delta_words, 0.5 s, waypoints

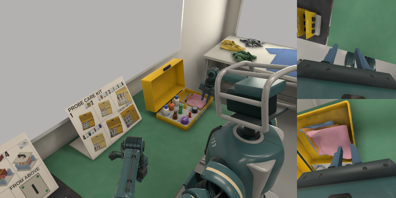R 377 885 1313, -11 99 8, 82 13 -56, 23. L -50 781 574, -1 100 1, 52 0 86, 49. Base. Camera 1753, 0 56 83, 100 0 0

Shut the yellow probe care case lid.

R left 31 up 58 away 10 tipnear 1 tipright 2 L right 0 B500500500
